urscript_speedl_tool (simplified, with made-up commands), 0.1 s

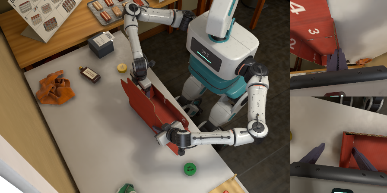R -69 1363 916, -3 100 5, 58 5 -81, 104. L 8 1313 675, -43 70 57, -79 1 -61, 2. Base. Camera 1388, -3 84 55, 100 3 0

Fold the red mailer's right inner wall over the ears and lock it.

right: speedl(in_tool([0.000, 0.021, 0.000, 0.00, 0.00, 0.00]), a=5)
right: rq_move(119)
left: speedl(in_tool([0.000, 0.000, 0.000, 0.00, 0.00, 0.00]), a=5)
left: rq_move(255)
set_base([0.000, 0.000, 0.00])
